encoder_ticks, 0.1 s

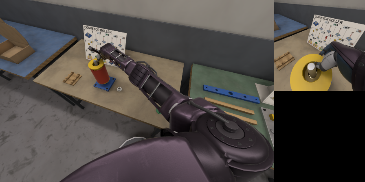R joints 64 -1 -46 35 37 -43 60, 722 39 221, 15 59 -79, 94 -33 -7, 8, tips 14 25 104, 13 54 104, 5 38 53, -9 36 47, -18 35 43. Torso joints 767. Base. Camera 115 -26 693, 49 -19 -85, -36 -93 0
2780,2040,1521,2450,2465,1556,2734,8,14,25,104,13,54,104,5,38,53,-9,36,47,-18,35,43,767,0,0,2048

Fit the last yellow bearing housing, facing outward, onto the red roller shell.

2781,2038,1522,2444,2468,1556,2730,0,14,34,102,14,46,102,5,37,53,-9,36,47,-18,35,43,767,0,0,2048
